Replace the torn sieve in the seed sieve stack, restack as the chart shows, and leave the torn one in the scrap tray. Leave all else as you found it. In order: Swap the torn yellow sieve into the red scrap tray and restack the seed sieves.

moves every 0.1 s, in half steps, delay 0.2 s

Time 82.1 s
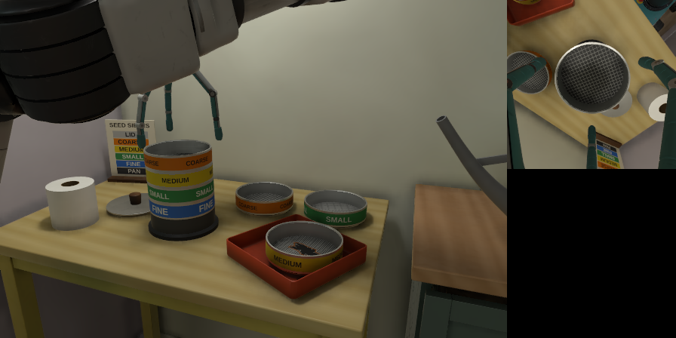C517 R466545454500600500401500514163t500412699i576544699m424544699e536472399

R482494509t500506500i495497500m506497500e489490509
R466490523t500511500i490495500m510494500e474490526
R440488544500498500500t500512500i489494500m511494500e453488548
R419492560t500512500i489494500m511494500
R402498573500496500500t500512500i489494500m511493500
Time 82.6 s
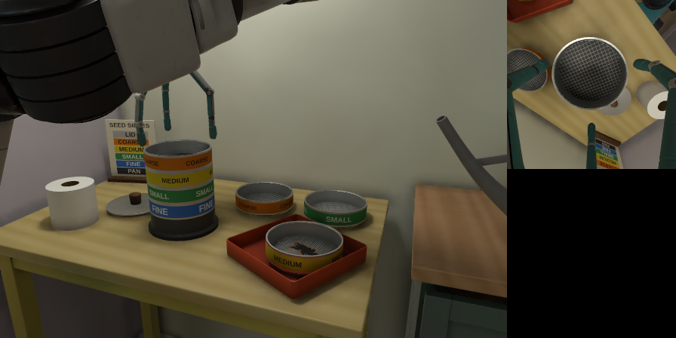C517 R462544457500600500401500514141t500423700i567539699m434539699e532470403

R394500579500496500500t500512500i489494500m511493500
R397502575t500512500i489494500m511493500
R408504566502496499500t500512500i489494500m511494500
R428508551t500512500i489494500m511494500
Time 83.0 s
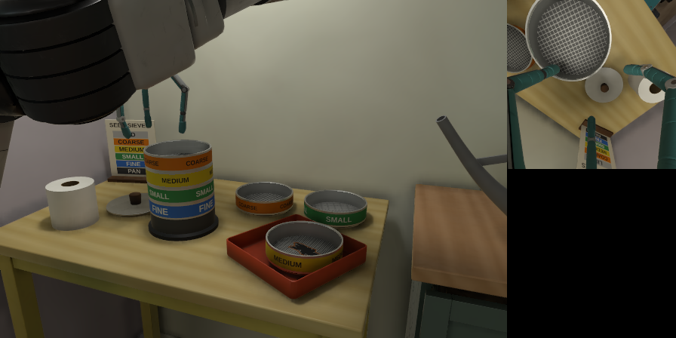C517 R446544470500600499401500512108t500439700i552531699m448530699e516470417

R446516537t500512500i490494500m511494500
R461542527t500512500i490494500m510494500
R470570521t500512500i490494500m510494500
R476600516t500512500i490494500m510494500
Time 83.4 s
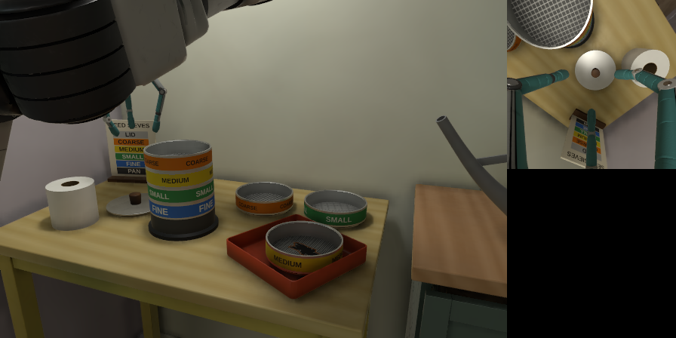C517 R435547478500600500401501510076t500456700i539523699m462522699e506472424

R481618512t500501500i499499500m502499500
R488626507t500506499i492495499m508496499
R492622501t500503500i498499500m502499500
R496600500t500504500i496498500m503498500
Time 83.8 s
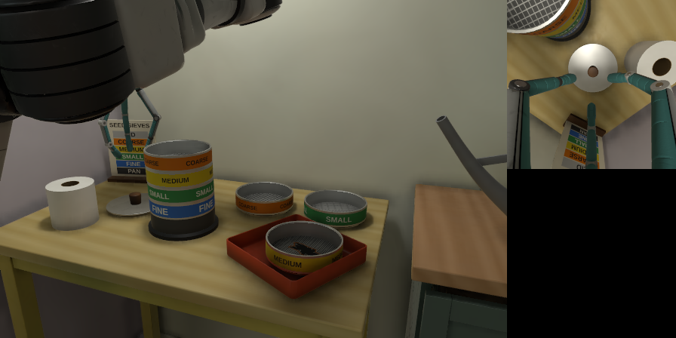C517 R432566481500600500401500510058t500465699i531518699m470517699e503481428

R497576499t500504499i495497499m505497499
R497544499t500511498i486492497m514492497
Rt500500501i500500501m499500501
Ri505503502m494503502
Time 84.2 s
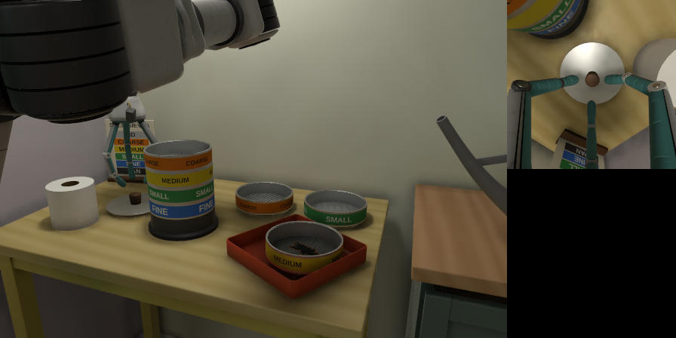C517 R432581481500600500401500510038t500474698i521513698m479512698e502489429

Rt500494501
hold
hold
R497512499t500505500i495497500m505497500
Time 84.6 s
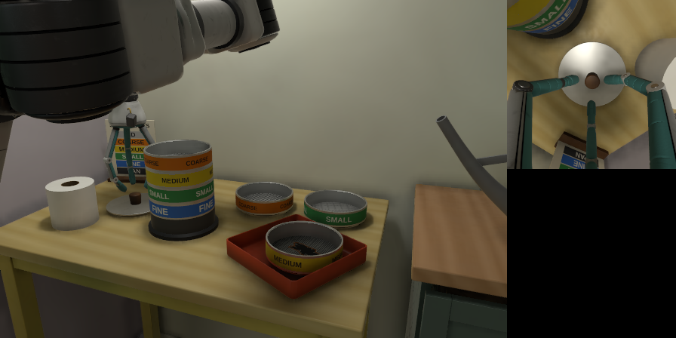C517 R432581481500600500401500510048t500469700i526515700m474515700e502489429

R497528499e495516504
R497542499t500505500i495497500m505497500e495520504
R497544499t500505500i495497500m505497500
R497536497t500505500i495497500m505497500
R497526497t500505500i495497500m505497500
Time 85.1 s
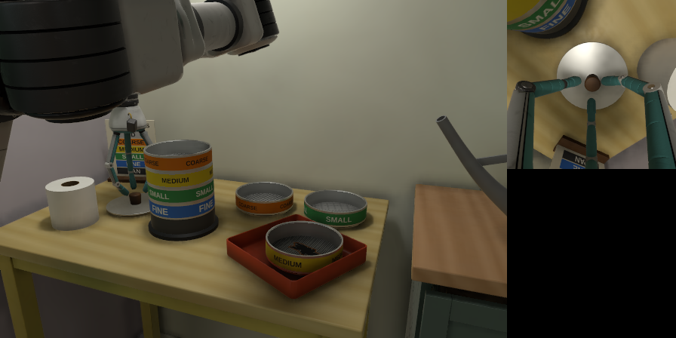C517 R432586481500600500401500510036t500475700i521512700m479512700e501492430

R497514499t500505500i501500500m505497500
Rt500505500m505497500
Rt500500499m505497500
Rt500504498i493496498m505497498
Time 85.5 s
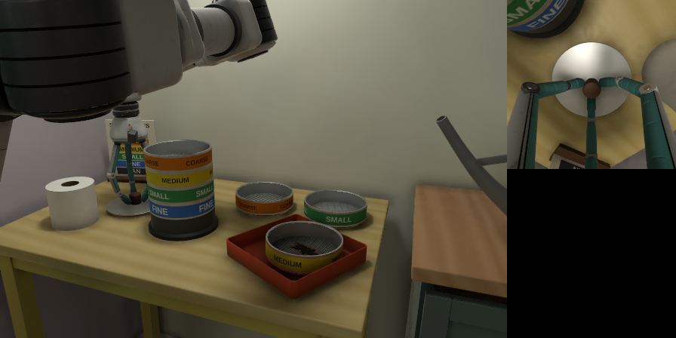C517 R432591481500600500401500510025t500481700i518511700m485508700e501494430

Rt500511496i484491495m512493494
R497496499t500513497i484491495m514492494
R497478499t500512497
R497452499
R497416499i484490494m515491494
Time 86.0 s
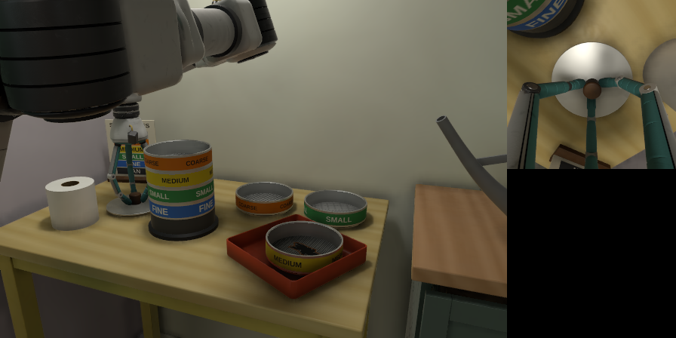C517 R432591481500600500401500510022t500483699i517510700m487508699e501494430

R499386498t500513496i482488493m517489493
R500366496t500515495i480487492m519488492
R502356495i479487491m520488491
R506354493t500516495
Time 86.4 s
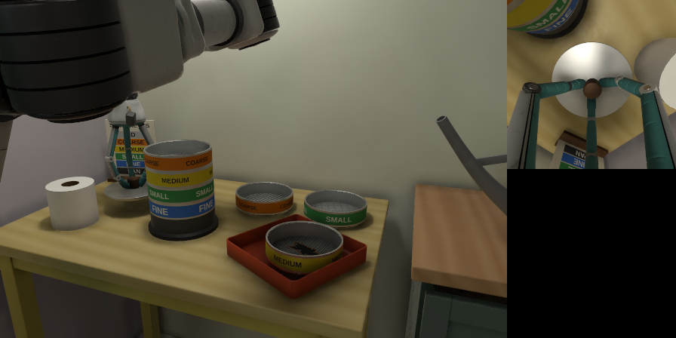C517 R432575481500600500401500510022t500483699i517510700m487507699e502485429

R509356490
R514368486
R518388482
R527422476
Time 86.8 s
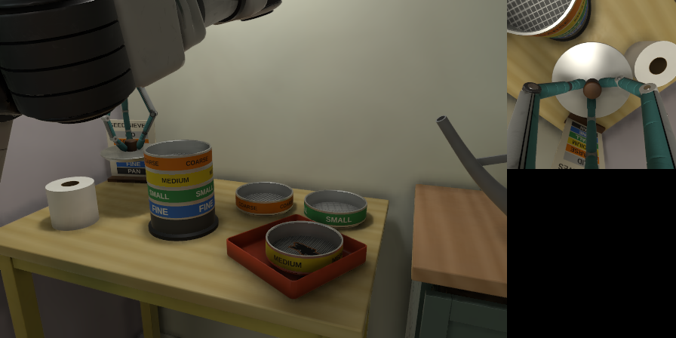C517 R434551479500600500401500510021t500483699i517510699m487507699e504474425

R535454470
R553476456498502501500
R572486440e577490446
R592490425500504500500
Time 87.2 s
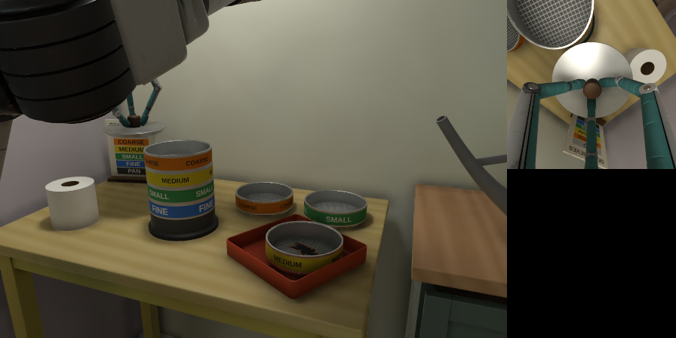C517 R439541475500600500401500510021t500483699i517510699m487507699e510469420

R602492417500504500500
R602494417
R592498425497504499500
R569506441m519487492
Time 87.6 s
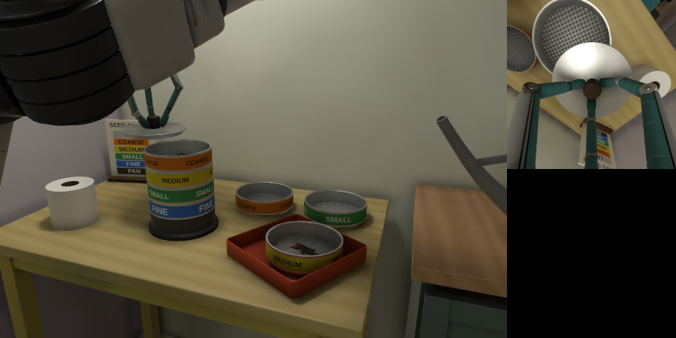C517 R456540462499600501401499513021t500483699i517510699m487507699e527468407

R544512460
R520512481
hold
R499500498
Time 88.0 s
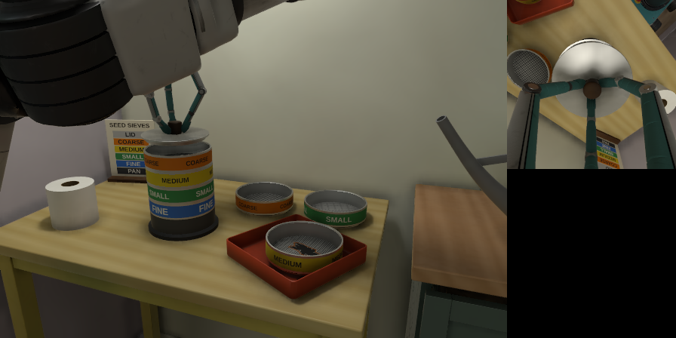C517 R466542454500600500401500514021t500483699i517510699m487507699e535470399

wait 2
R497498497
R497502497
R497506497i480486492
R497510499
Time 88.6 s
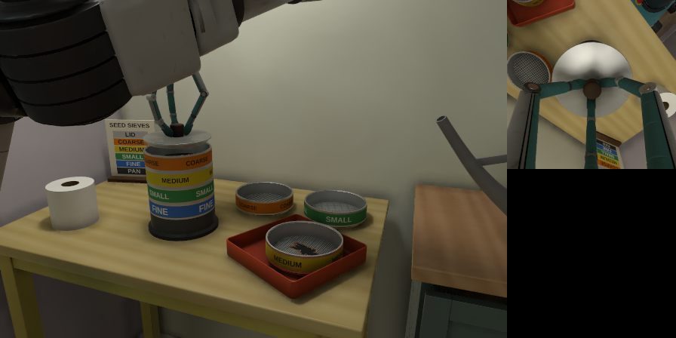C517 R466543454500600499401500514021t500483699i517510699m487507699e535471399

R497510499
R497510499
R497508497
R497510497
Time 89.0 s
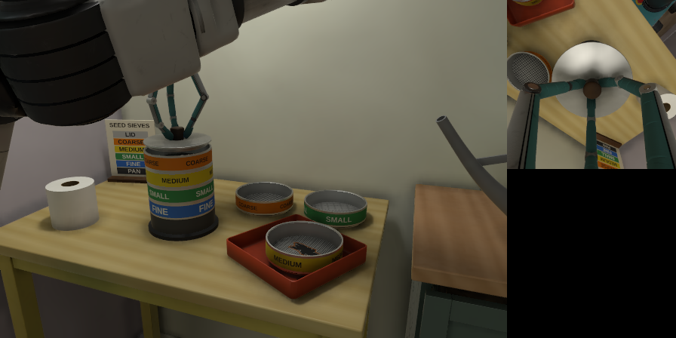C517 R466545454500600499401500514021t500483699i517509699m487507699e535472399

R497510499
R497510499
R497506499
hold
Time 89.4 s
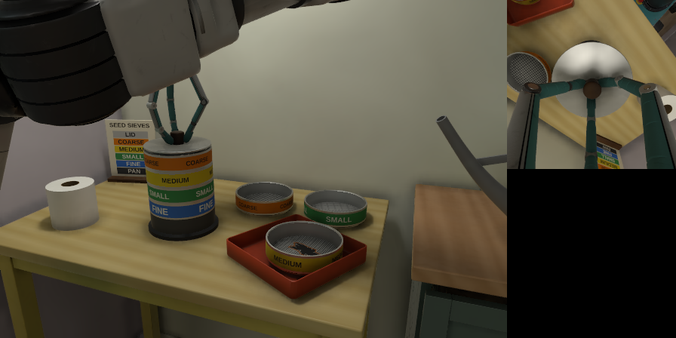C517 R466547454500600499401500514021t500483699i517509699m487507699e536473399

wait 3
R497498499
R497500499
hold
hold
Rt500508497i490493496m510494496
R497496499t500499500i500500501m500500501
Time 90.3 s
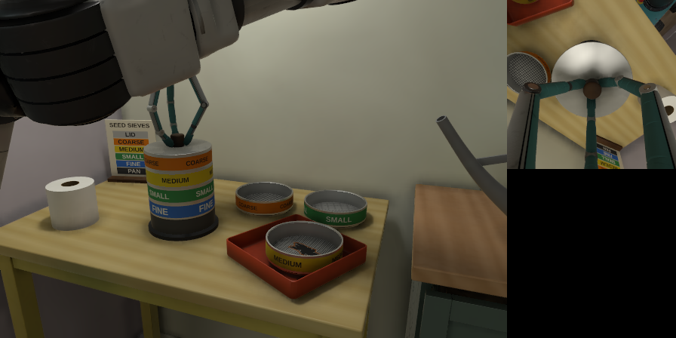C517 R466548454500600499401500514022t500482699i517510699m487507699e536473400

R497484499i501500500m499500500
R497468499t500499500i501501500m499501500
R497450493t500499500i501501499m499501499
R496434486t500498500i501501500m498501500
R496426476t500491500i506504500m490506500
R499426470t500486500i511506500m486508500e505466474
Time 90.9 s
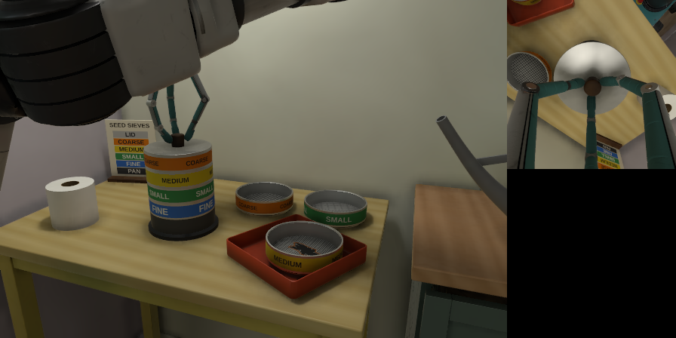C517 R466543454500600499401500514027t500480699i519511700m485509699e535470398

R496438469t500484500i514508500m484509500e509474475
R497454473t500484500i515508500m485509500e505480481
R497474482500500500500t500484500i515509500m486509500
Rt500483500i515509500m485509500
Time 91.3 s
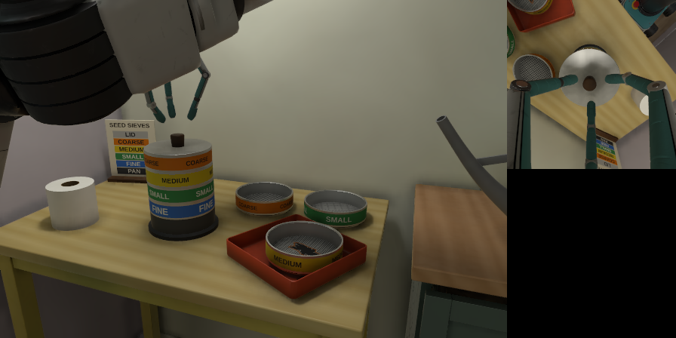C517 R466532449500600500401500514061t500463699i532519700m468518699e536465395

Rt500484500i514508500m486508500
Ri508505500
hold
hold
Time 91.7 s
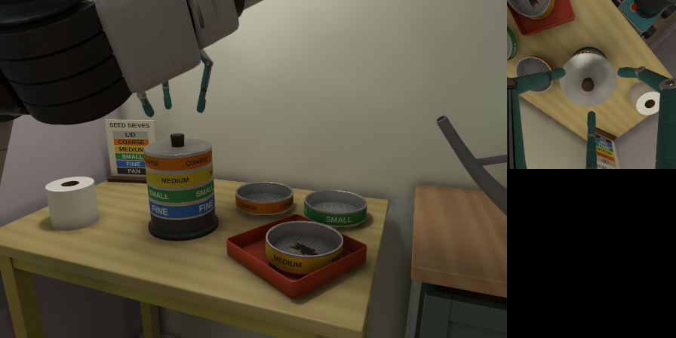C517 R466530448500600500401500514105t500441699i551530700m450529700e536465394

hold
hold
hold
hold
